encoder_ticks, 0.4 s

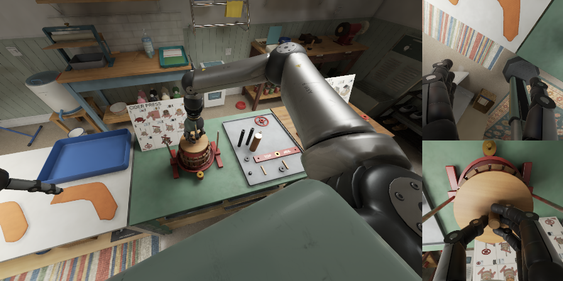R joints 98 26 -114 88 -66 9 69, 589 -129 1020, 1 6 -100, 12 99 6, 14, tips 0 -14 144, 23 6 144, 0 18 148, -23 6 145. L joints -19 135 25 128 -74 28 -108, 407 387 1218, -6 20 -98, 24 -95 -21, 126, tips 0 76 145, 23 -74 147, 0 -74 147, -23 -74 147. Torso joints 874. Base. Head -24 52. Camera 140 -14 1594, 55 -26 -79, -41 -91 1
3167,2349,753,3047,1298,2150,2831,14,0,-14,144,23,6,144,0,18,148,-23,6,145,1829,3586,2335,3510,1210,2363,823,126,0,76,145,23,-74,147,0,-74,147,-23,-74,147,874,0,0,2048,1775,2639

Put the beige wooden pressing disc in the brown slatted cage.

3116,2315,736,2997,1319,2125,2819,1,0,-5,141,23,7,144,0,2,142,-23,6,145,1829,3586,2335,3510,1210,2363,822,126,0,76,145,23,-74,147,0,-74,147,-23,-74,147,874,0,0,2048,1776,2639
